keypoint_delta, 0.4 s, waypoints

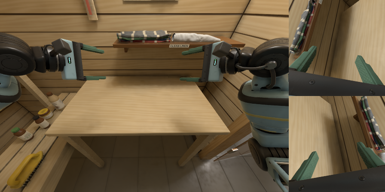R 158 166 358, -63 40 66, 1 -85 52, 87. L -169 160 360, 63 41 66, 0 85 -52, 87. Base. Head 0 42. Camera 1261, 0 67 74, 100 0 0

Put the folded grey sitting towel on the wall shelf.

R504561500501521487500483512 L492561501501520487501481512 B500500500 E499500
